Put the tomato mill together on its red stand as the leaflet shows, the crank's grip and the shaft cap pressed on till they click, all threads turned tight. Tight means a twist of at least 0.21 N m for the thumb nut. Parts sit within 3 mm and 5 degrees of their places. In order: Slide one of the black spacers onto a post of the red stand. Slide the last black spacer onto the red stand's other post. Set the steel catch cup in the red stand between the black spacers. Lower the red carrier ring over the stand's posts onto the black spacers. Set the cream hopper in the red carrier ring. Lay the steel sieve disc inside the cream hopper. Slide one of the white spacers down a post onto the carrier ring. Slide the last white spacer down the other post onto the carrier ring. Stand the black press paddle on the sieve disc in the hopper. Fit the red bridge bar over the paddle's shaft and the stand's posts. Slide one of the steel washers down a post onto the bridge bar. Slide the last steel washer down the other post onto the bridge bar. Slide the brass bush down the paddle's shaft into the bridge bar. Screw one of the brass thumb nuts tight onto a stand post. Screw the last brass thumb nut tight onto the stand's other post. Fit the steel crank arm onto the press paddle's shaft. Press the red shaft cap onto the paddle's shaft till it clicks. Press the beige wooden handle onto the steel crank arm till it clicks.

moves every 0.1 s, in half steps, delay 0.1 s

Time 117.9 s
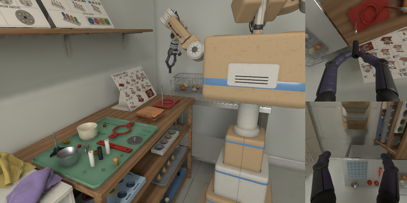C519 R649549536500600500413500549126t500426646i500574647e687472492 L532560623482596523422500437013t500514645i500485646e526478555

hold
L502500498
L502504500
L502510498
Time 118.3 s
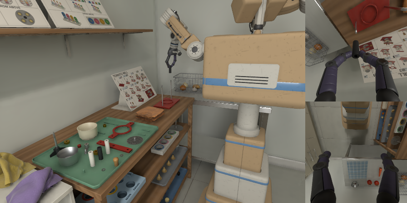C519 R649549535500600500413500549126t500426646i500574647e687472492 L532560622482596523422501437013t500514645i500485646e526478556

L501518496
L499524496
L499526496
L501526496
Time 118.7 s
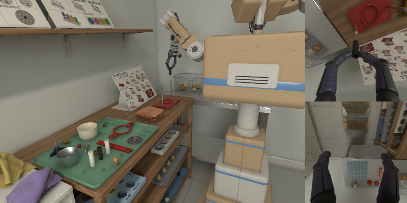C519 R649549536500600500413500549126t500426646i500574647e687472492 L532564622482596523422500437013t500514645i500485646e526480557

L501522496
L501512496
L501504496
L501500496
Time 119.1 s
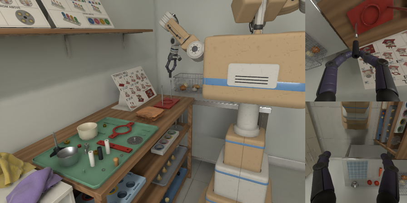C519 R649549536500600500413500549126t500426646i500574647e687472492 L532569622482596523422500437013t500514645i500485646e525482558

hold
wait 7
L501498496
L503498493
L504500489
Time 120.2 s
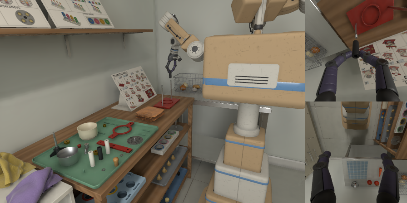C519 R649549536500600500413500549126t500426646i500574647e687472492 L532570622482596523422501437013t500514645i500485646e524482559

L504502487
L504504487
L504508489502500502500
L505510491
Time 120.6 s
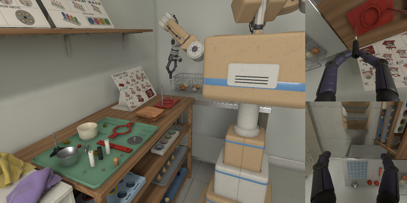C519 R649549536500600500413500549126t500426646i500574647e687472492 L532571621482596523422501437013t500514645i500485646e524482558

L501510496500500500500
L501508496
L501506496
L501504496
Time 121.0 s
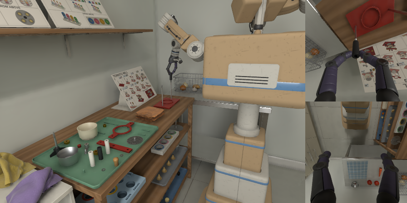C519 R649549536500600500413500549126t500426646i500574647e687472492 L533574620482595524422500437013t500514645i500485646e523484559

hold
hold
hold
L499514496
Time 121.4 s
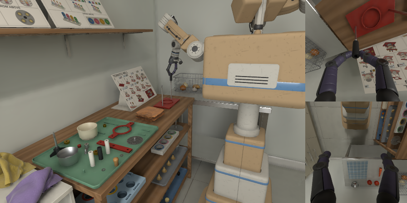C519 R649549536500600500413500549126t500426646i500574647e687472492 L533575620482595524422500437013t500514645i500485646e523484559

L499532496
L500548498
L502558498
L500568498
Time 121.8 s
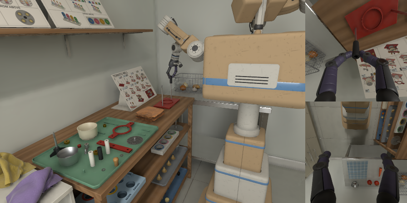C519 R649549535500600500413500549126t500426646i500574647e687472492 L533583620481595523422500437012t500514646i500485646e523487561

L501562496
L501562496
L501562496
L501562496
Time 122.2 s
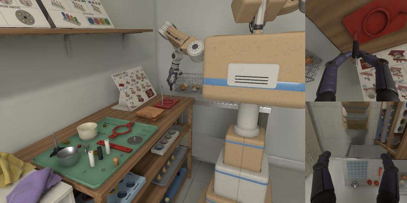C519 R649549536500600500413500549126t500426646i500574647e687472492 L533597620481595523422500437013t500514646i500485646e523495566

L501560496
L501552496
L501540496
L501528496
